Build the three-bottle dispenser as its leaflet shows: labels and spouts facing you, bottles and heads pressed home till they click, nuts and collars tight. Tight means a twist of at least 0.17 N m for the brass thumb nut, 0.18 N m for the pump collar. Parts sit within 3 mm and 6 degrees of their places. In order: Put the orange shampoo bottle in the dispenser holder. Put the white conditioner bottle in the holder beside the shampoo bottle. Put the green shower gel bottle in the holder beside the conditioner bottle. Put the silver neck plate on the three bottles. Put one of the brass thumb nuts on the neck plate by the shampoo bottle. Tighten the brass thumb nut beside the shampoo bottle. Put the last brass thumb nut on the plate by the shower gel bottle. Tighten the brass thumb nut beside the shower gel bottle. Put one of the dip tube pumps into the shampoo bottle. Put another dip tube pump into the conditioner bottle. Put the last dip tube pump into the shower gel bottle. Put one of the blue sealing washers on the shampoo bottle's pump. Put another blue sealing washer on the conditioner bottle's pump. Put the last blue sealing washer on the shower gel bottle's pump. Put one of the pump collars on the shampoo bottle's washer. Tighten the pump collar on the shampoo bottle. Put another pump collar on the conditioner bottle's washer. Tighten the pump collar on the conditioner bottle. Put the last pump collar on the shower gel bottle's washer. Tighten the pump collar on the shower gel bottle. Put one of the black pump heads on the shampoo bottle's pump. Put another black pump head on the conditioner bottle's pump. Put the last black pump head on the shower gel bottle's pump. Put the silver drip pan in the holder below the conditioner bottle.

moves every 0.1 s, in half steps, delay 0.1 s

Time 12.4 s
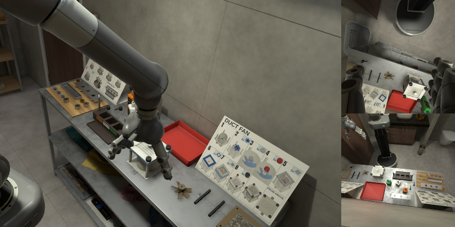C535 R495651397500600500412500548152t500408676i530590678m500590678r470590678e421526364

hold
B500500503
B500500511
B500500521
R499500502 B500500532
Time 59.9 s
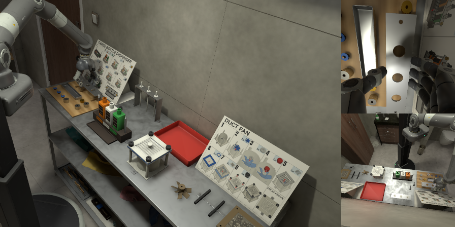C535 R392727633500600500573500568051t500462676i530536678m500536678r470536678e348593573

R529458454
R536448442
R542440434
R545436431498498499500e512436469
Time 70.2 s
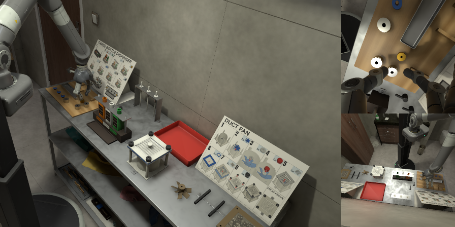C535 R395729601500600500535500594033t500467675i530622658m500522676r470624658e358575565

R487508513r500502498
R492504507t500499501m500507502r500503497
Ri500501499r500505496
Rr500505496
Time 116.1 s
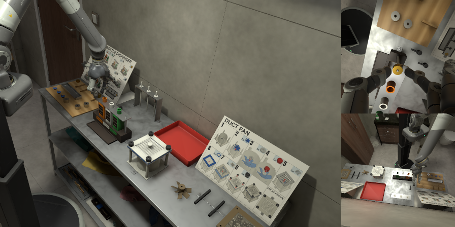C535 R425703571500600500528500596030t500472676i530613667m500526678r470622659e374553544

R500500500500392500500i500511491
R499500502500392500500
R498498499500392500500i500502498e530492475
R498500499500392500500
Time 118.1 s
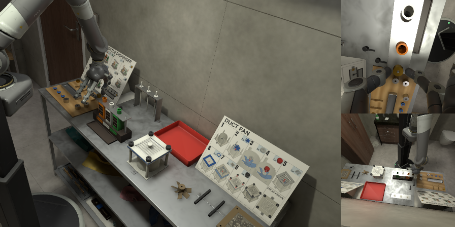C535 R425704570500600500436500423030t500473676i530623659m500525678r470624658e401552522

Rm500495500
Rt500504500m500495500
Rt500501500m500498500
Rt500510496i500497503m500483493r500499501
R500500497t500520491i500493506m500469485r500495504
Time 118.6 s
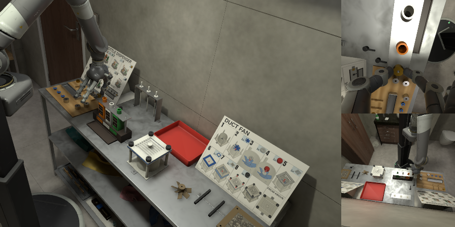C535 R425704571500600500436500423020t500477676i530624657m500521678r470624658e401552522

Rt500526488i500493506m500463480r500491507
Ri500492506r500492507
R498498499500508500500t500525489i500492506m500463481r500492506
R498498499500514500500t500526488i500492506m500463480r500492506e502500497
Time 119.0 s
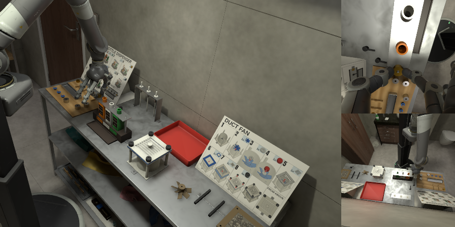C535 R425704570500600500435500424017t500479675i530616664m500519677r470616664e401552522

R500498500500516500500i500492505r500492505
R500498500500518500500i500492505r500492505e505500497
R498498499500518500500i500492505r500493504
R498498499500520500500i500492505m500463481r500493504
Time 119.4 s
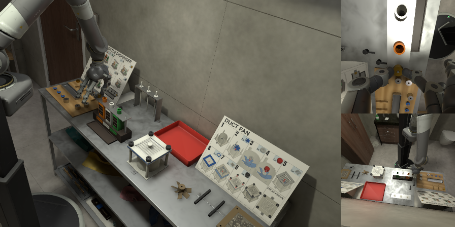C535 R425704570500600500426500432017t500479675i530606670m500519677r470606671e402552521

R498498499500532500500i500493504r500494503
R500500500500494500500
Rr500496502
Ri500498501r500496502
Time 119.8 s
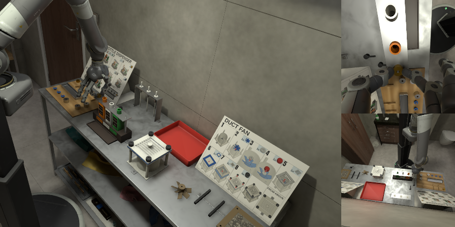C535 R425704570500600501424500435016t500479675i530599675m500519677r470599674e402552521

hold
hold
R498500499500518500500t500522490i500498500m500466483r500498501
R498500499500534500500t500517493i500497501m500474488r500497501
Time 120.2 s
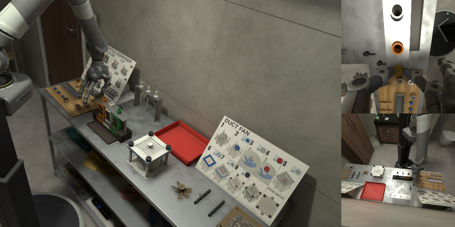C535 R425704570500600501423501436016t500479675i530598675m500519677r470596676e401552522

R498500499500540500500t500512496i500496502m500482493r500496501
R498500499499542502500t500515495i500496501m500478491
R500500500499542502500t500518493i500498501m500473488r500499500
R500500500500542500500t500521491m500469486r500501500
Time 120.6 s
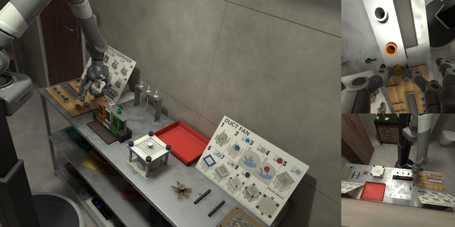C535 R425704571500600500406500466018t500478676i530592677m500520678r470592677e399552524

R498500499500542500500t500524489i500502499m500466483r500502499
R500500497500542500500t500526488m500463481
R501502496499542502500m500465482
R501502493499538502500t500525489m500467483
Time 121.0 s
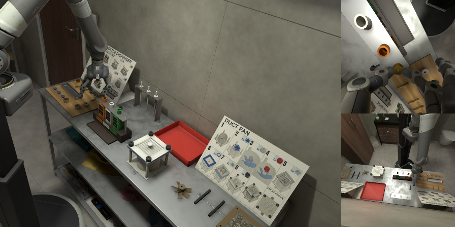C535 R425704571500600501400501492016t500479675i530594677m500517677r470594676e397551526

R499502492500524500500m500468484
Rt500523490m500469485
Rt500514494i500501499m500475489r500502500
Rt500512495m500476488
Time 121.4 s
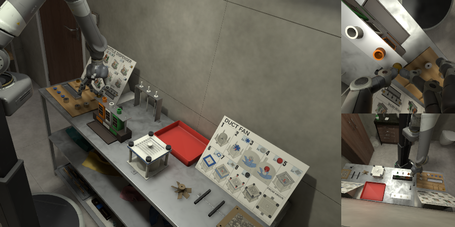C535 R424703571501600501400501507002t500487672i530594676m500513675r470594676e395550526

R502500501500500500500t500510495i500501500m500478489
Rr500499500
R503502500t500511495
hold
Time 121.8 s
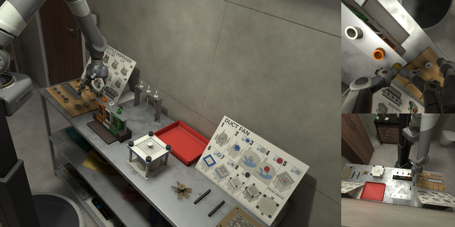C535 R424703571501600501400501508002t500487673i530596676m500512675r470595676e395550526

R500500500500500500500
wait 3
Ri500499500
Rt500508496i500503498m500482491r500503499
Rt500498500i500515492m500496498r500515492
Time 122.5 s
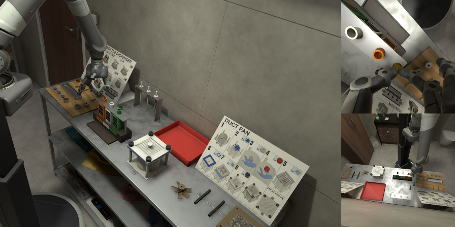C535 R424703571501600501400501508002t500487673i530595676m500512675r470595676e395550526

Rt500487503i500522487m500511502r500523486
Rt500484503m500515503r500521486
Rt500482503i500516489m500517503r500516489
Rt500484503i500511491m500509502r500510492
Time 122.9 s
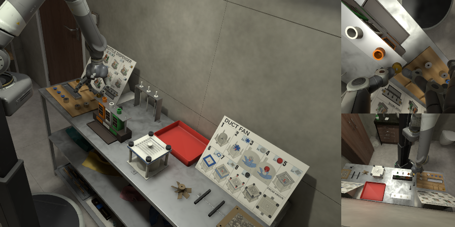C535 R424703571501600501400501508027t500474675i530617663m500524678r470619661e395550526

Rt500494501
Rt500500501
Rt500503500
hold
Rm500499500
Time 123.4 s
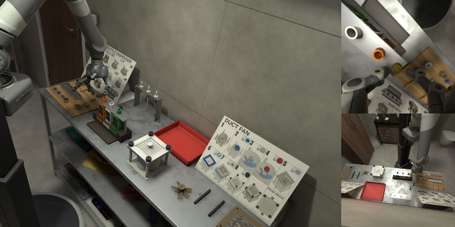C535 R424703571501600501400501508034t500470676i530624657m500527678r470625657e395550526

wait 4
R500500500499498502500
hold
hold
R500484497t500499500m500502500
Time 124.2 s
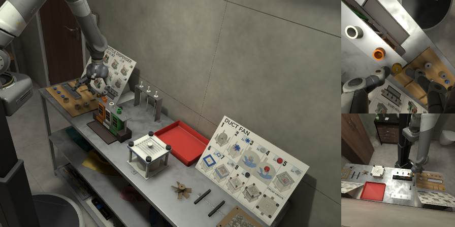C535 R424703571500600501400500507034t500470676i530624657m500527678r470625657e395550526

R497468500500502500500
R483464527500508500500
R465470557498518499500
R453484581497524500500
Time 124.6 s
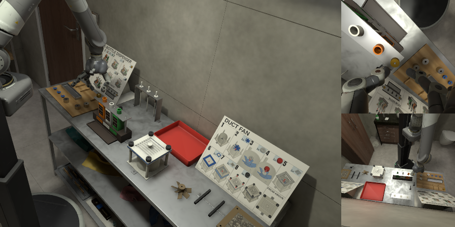C535 R421696577500600501401500514036t500469676i530625657m500529678r470625657e390547526

R444498589499526502500
R444508589500526500500
R447512588500526500500
R447516588500526500500
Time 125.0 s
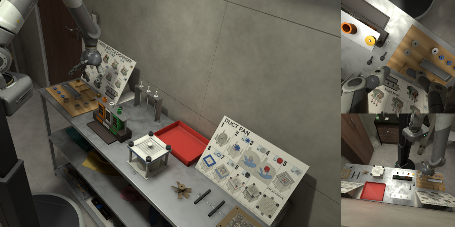C535 R409697596500600500406500534037t500469676i530625657m500529678r470625657e383552539

R447520588500526500500
R447526586503528500500
R447530586503528500500
R448534584500526500500
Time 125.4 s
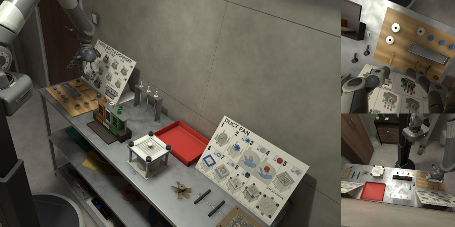C535 R397702616500600500416500554037t500469676i530625657m500529678r470625657e375561552

R449540582500526500500
R451544581503526500500
R452546579503526500500
R452548579501526498500
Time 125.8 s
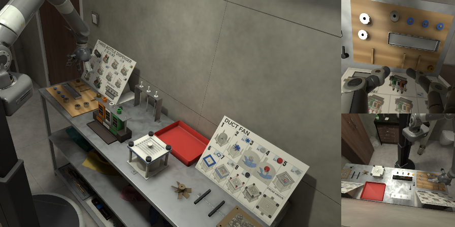C535 R386712634500600499428500570037t500469676i530625657m500529678r470625657e368576564

R455550579501526498500
R453550578503526500500
R454550576503524500500
R458546574503524500500
